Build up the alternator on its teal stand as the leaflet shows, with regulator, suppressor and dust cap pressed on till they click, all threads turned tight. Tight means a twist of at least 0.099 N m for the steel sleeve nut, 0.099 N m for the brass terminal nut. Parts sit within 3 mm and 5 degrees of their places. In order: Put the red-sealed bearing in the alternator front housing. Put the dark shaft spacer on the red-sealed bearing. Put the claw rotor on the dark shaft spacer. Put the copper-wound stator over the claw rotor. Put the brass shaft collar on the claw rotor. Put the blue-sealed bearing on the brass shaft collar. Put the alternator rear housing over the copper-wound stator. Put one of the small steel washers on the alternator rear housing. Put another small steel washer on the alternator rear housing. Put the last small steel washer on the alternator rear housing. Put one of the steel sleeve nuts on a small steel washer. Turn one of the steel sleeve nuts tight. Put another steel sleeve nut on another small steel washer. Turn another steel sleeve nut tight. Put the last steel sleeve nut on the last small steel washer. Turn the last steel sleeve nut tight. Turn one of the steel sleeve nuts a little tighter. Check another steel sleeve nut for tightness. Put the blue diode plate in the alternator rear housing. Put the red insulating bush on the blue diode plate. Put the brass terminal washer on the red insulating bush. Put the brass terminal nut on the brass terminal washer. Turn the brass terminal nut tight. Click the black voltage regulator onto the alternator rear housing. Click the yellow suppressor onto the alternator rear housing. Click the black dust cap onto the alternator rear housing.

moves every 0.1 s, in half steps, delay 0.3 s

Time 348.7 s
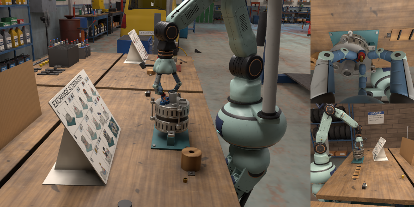C519 R509590541500600501559499581032t500477632i519511633m477514634e574483580

R499510563t500504498i494497497m506496497
R498540580t500498501i501500501m499500501
R497554588t500499501i502501501m499500501
R499554589
R498554591500498500500
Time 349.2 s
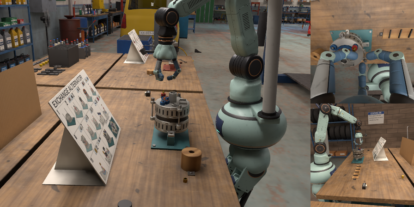C519 R509579549500600501558500581022t500481632i516509632m484510632e580480585

R498556591
R498556591
R498556591
R498556591502498501500
R498556591
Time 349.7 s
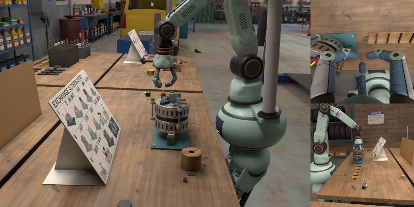C519 R508594573501600499558500582024t500480633i517510633m483510632e578481590

R498556591
R498554591
R497554592
R498554591502498501500
R499552584
